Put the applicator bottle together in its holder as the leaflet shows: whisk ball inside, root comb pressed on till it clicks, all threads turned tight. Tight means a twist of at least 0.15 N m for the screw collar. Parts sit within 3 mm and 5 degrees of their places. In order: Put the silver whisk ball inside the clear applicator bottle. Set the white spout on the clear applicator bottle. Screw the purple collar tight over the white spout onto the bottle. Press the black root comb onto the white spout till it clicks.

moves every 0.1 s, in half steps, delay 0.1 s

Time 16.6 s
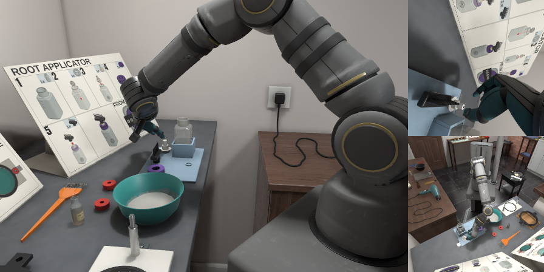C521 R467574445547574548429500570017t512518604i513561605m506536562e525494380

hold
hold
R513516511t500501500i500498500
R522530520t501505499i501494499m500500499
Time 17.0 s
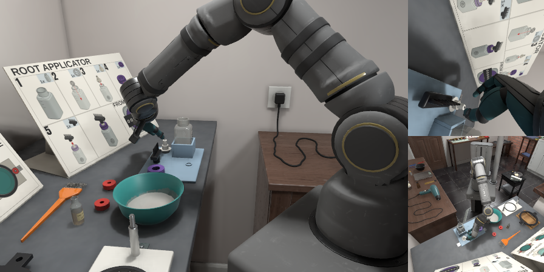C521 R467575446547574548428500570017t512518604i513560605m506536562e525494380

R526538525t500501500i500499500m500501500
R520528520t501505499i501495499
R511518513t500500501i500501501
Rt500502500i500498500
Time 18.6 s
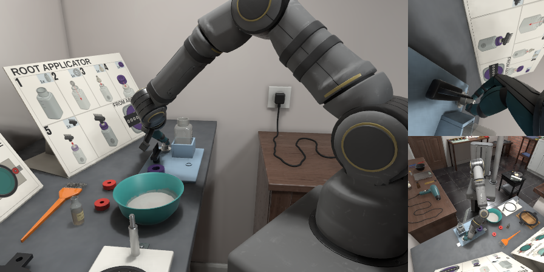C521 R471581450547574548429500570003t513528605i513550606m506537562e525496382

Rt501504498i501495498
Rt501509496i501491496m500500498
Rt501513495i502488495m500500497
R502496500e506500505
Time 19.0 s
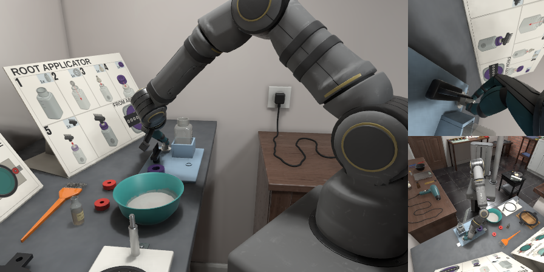C521 R471581450547574548429500570001t513529604i513549605m506537560e525496382

R502472500m500500497e514488501
R502444500
R500408500t502512496m500500497
R504388500
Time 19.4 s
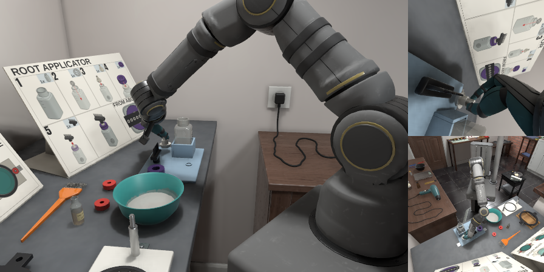C521 R471573450547574548429500570001t513529604i514549605m506537557e528493381

R514376497
R531380493m500500498
R556414488
R574454486
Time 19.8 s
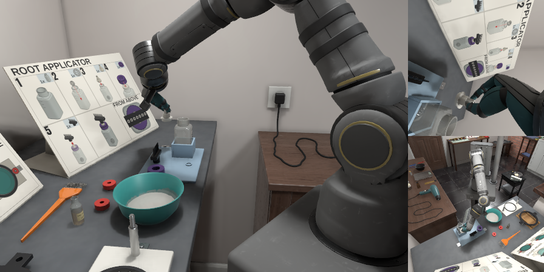C521 R476553448546575548428499570001t513530604i514549605m506537555e537484375

R568494489m500500498
R545512493
R521516496
R506510499
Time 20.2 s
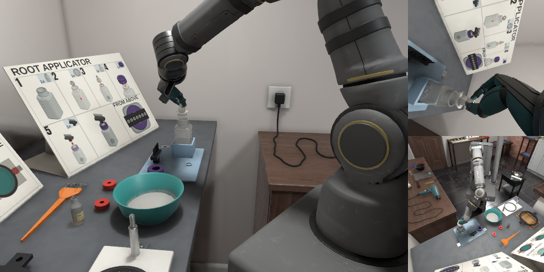C521 R485553447546574548428500570001t513530604i514549605m506537553e543480370

hold
R500502502
hold
hold
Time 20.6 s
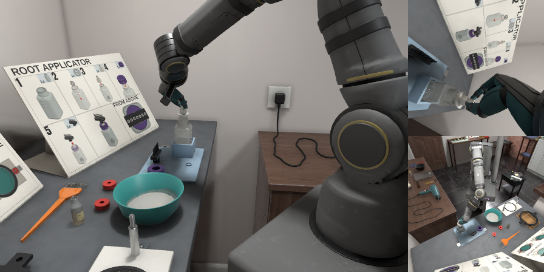C521 R485553447547574548429500570001t513530604i514549605m506537553e542480370

hold
hold
R500500502504500504500
R500500504507500507500
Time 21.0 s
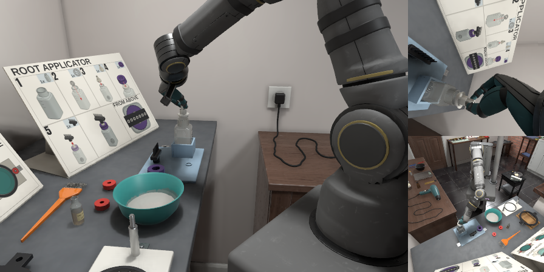C521 R485553447546574548429499570001t513530604i514549605m506537553e542480370

R500504504507500507500
R500508502
R502512502
R502514502
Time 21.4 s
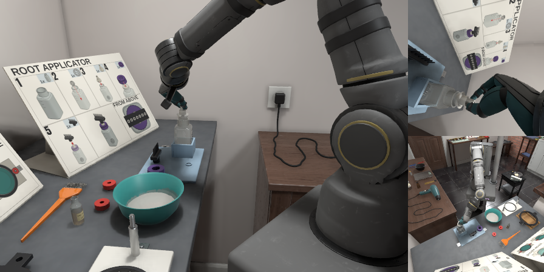C521 R485554447544574551429495570001t513530604i514549605m506537553e542480370

R502514502
R502514500
R500498502
hold
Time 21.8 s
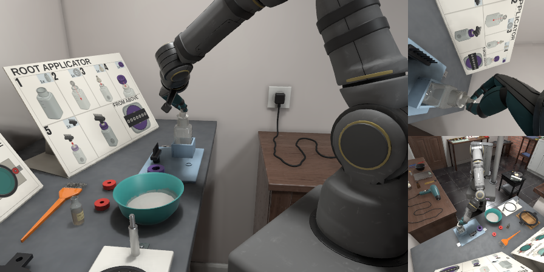C521 R485556447544574551429494570001t513529604i514549605m506537553e542480371

Rt503512496
R502500502
hold
hold
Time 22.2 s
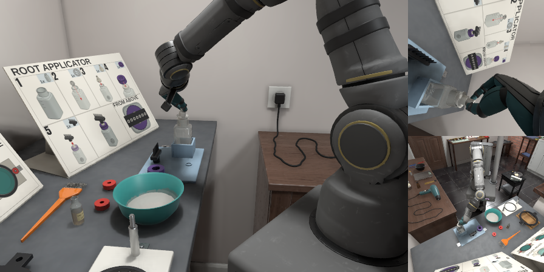C521 R485555447544574551429495570001t513529604i514549605m506537553e542480370

hold
R502494500
R502488500
R502488502
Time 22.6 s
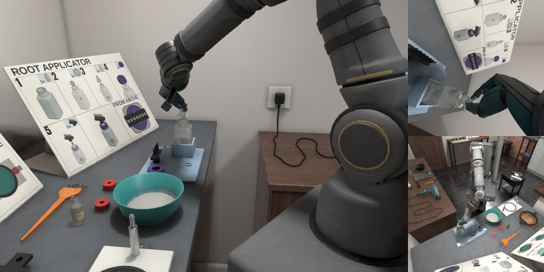C521 R485554447544574551429495570001t514529604i514549605m506537553e542480370

R500492502
hold
hold
hold
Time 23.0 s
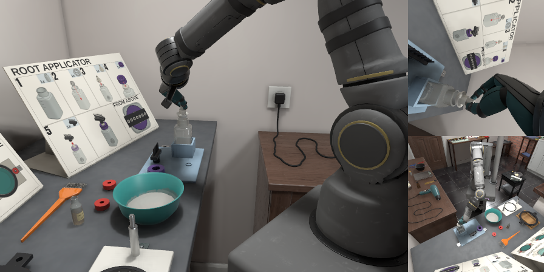C521 R485553447544574551429495570001t514529604i514549605m506537553e542480370

R500500502498500498500
R500500502495500493500
R500502502493500493500
R500506502
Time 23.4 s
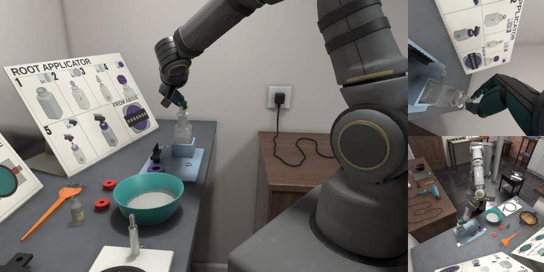C521 R485553447546574549429498570001t514529604i514549605m506537553e542480370

R500510502496500498500
R500512500
R500512500
R500514500
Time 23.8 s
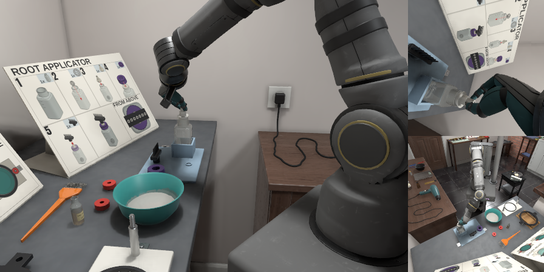C521 R485555447547574548429500570001t514529604i514549605m506537553e541481371

R502516502
R502498502
hold
hold
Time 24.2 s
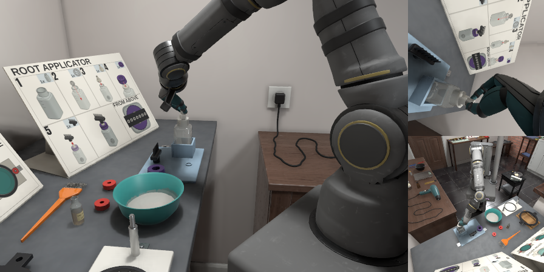C521 R485555447547574548429500570001t514529604i514549605m506537553e541481371

hold
hold
hold
hold
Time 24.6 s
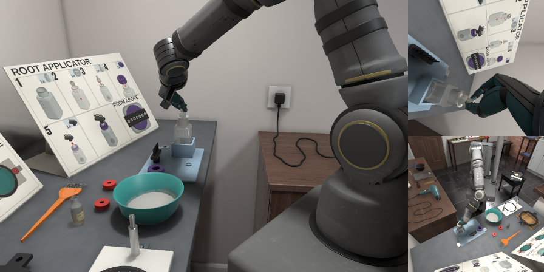C521 R485555447547574548429500570001t514529604i514549605m506537553e541481371

R500502502
R500506502
R500510502
R502510500
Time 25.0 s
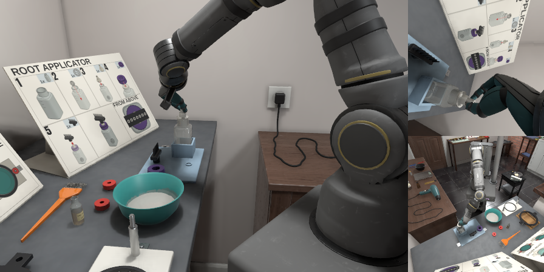C521 R485556447547574548429500570001t514529604i514549605m506537553e541481372

R502510500
R502510502
R500510502
R500500502
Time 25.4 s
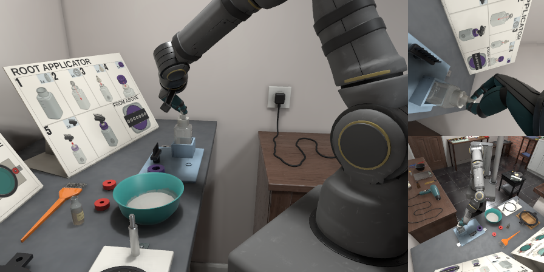C521 R485557447547574548429500570001t513530604i514549605m506537553e541481372

hold
hold
hold
hold
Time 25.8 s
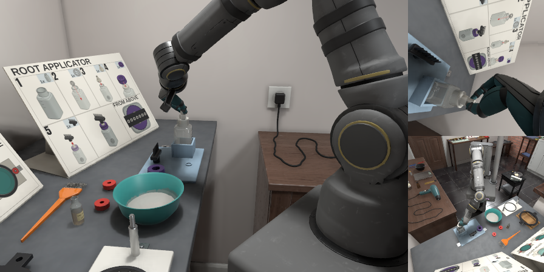C521 R485557447547574548429500570001t513530604i514549605m506537553e541481372

hold
hold
Rt503511497i501490497
Rt502503500i500499500m499498506
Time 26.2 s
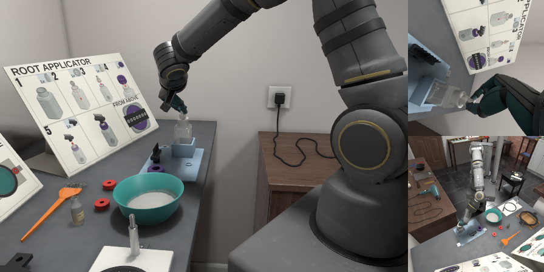C521 R485557447547574548429500570001t513530604i514549606m506537553e541481372

Rt501488502i499517502m499501526
Rt500473502i504530501m498523546
R502500502t499462498i504534498m499551543
Ri506521498m500546525
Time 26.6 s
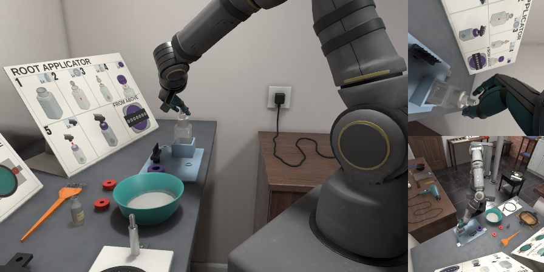C521 R485557447547574548429500570047t513506607i516576607m503555599e541481372

Ri504512498m502530507
Ri503506499m502514500
hold
hold
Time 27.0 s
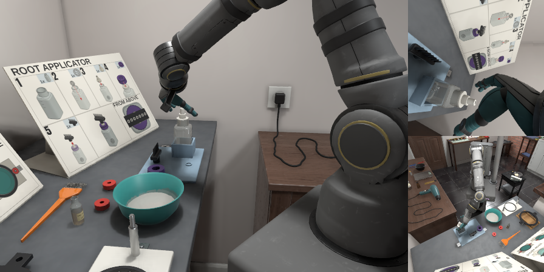C521 R485557447547574548429500570080t513490603i520588605m506588606e541481372

hold
hold
hold
hold
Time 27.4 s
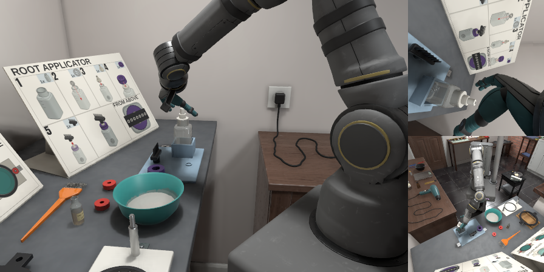C521 R485557447547574548429500570080t513490603i520589604m506589605e541481372

hold
hold
hold
hold
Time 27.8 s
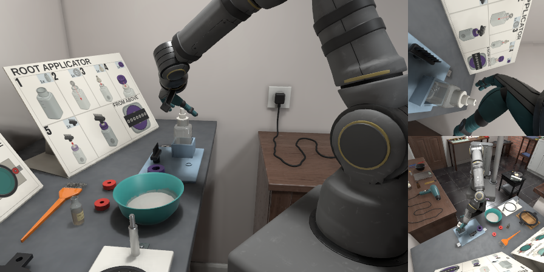C521 R485557447547574548429500570080t513490603i520589604m506589605e541481372

hold
hold
hold
hold
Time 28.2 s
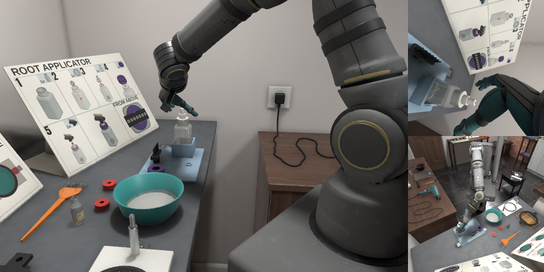C521 R485557447547574548429500570080t513490603i520589604m506589605e541481372

hold
hold
hold
hold
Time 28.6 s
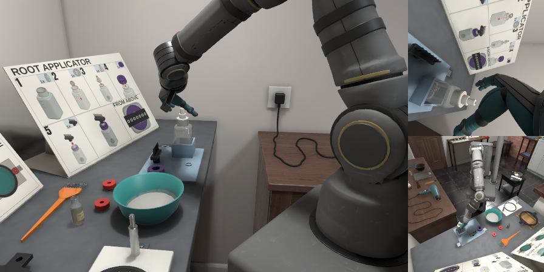C521 R485557447547574548429500570080t513490603i520589604m506589605e541481372

hold
hold
hold
hold
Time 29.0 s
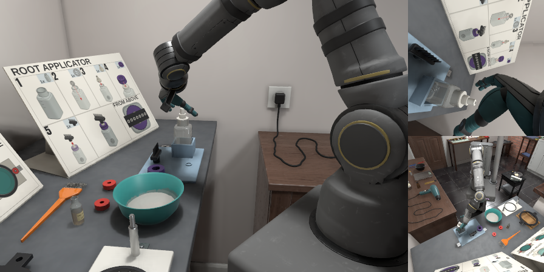C521 R485557447547574548429500570080t513490603i520589604m506589605e541481372

hold
hold
hold
hold
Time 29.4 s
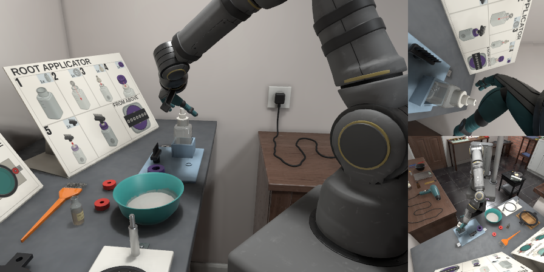C521 R485557447547574548429500570080t513490603i520589604m506589605e541481372

hold
hold
hold
hold
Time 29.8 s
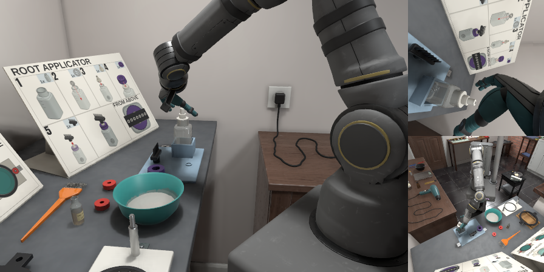C521 R485557447547574548429500570080t513490603i520589604m506589605e541481372

R500484498496494504500t500510501i500492501m500495500
R499468494491486509500i500486501m500490500
R496458481487476513500t500509501i500493501m500488500
R489460467482470514500t500506500i500495500m500495500
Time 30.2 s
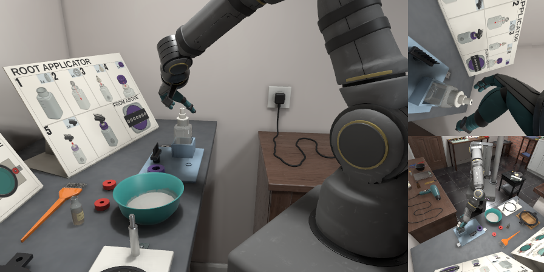C521 R485553446540578547424500565067t513499604i520578605m506580605e545479369

R479470448480466516500i500497500m500495500
R471484433476464516500t500504501i500498500m500499500
R466494424474464513500t500509500i500496500m500496499
R464498420475464511500t500501500i500499500m500498500
